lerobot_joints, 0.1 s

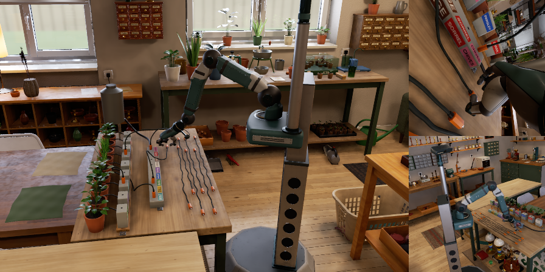R joints 6 55 109 -29 -33, 626 -62 18, 17 -35 -92, 94 35 4, 18, tips 17 24 106, 17 70 108, 6 44 74. Torso joints 715. Base. Camera -10 1789 909, 20 -90 -39, -98 -22 1
{"j1.pos": 5.7, "j2.pos": 54.9, "j3.pos": 109.4, "j4.pos": -28.9, "j5.pos": -33.1, "grip.pos": 19, "thumb_x.pos": 17.0, "thumb_y.pos": 23.8, "thumb_z.pos": 106.2, "index_x.pos": 17.1, "index_y.pos": 70.1, "index_z.pos": 108.0, "middle_x.pos": 6.1, "middle_y.pos": 43.8, "middle_z.pos": 74.3, "t1.pos": 715.4, "forward.pos": 0.0, "left.pos": 0.0, "turn_left.pos": 0.0}

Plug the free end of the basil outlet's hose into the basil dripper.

{"j1.pos": 5.8, "j2.pos": 56.3, "j3.pos": 108.5, "j4.pos": -29.4, "j5.pos": -33.2, "grip.pos": 14, "thumb_x.pos": 17.0, "thumb_y.pos": 28.8, "thumb_z.pos": 106.2, "index_x.pos": 17.1, "index_y.pos": 65.1, "index_z.pos": 108.1, "middle_x.pos": 6.6, "middle_y.pos": 43.9, "middle_z.pos": 73.9, "t1.pos": 715.3, "forward.pos": 0.2, "left.pos": 0.0, "turn_left.pos": 0.0}
